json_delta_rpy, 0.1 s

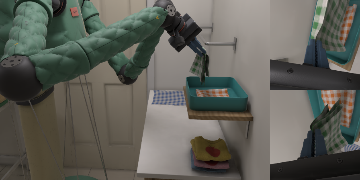R 728 -362 1270, 68 27 -68, -71 1 -71, 4. L 727 -225 1275, 67 -32 -67, -71 1 -71, 2. Base. Camera 585 -1347 1477, -10 93 -34, 99 10 -2

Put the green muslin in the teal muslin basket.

{"right": {"position": {"x": 14.5, "y": -1.9, "z": -1.0}, "grip": 0.00}, "left": {"position": {"x": 14.2, "y": -1.9, "z": -0.9}, "grip": 0.05}}
